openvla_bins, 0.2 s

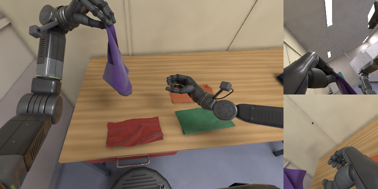R 119 -46 520, -97 -7 24, 21 -76 62, 40, tips 15 19 124, 21 74 126, 4 74 125, -12 74 121, -28 76 109. L -97 -200 343, 87 49 9, -36 49 79, 0, tips 15 -42 125, 20 -54 127, 5 -44 123, -12 -47 122, -28 -49 109. Base. Head -6 49. Camera 1388, 0 -63 -77

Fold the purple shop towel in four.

126 128 128 128 124 126 107 128 128 128 128 128 128 128 128 128 128 128 128 128 128 128 128 128 128 128 129 130 0 128 128 128 128 128 128 128 128 128 128 128 128 128 128 128 128 128 128 128 128
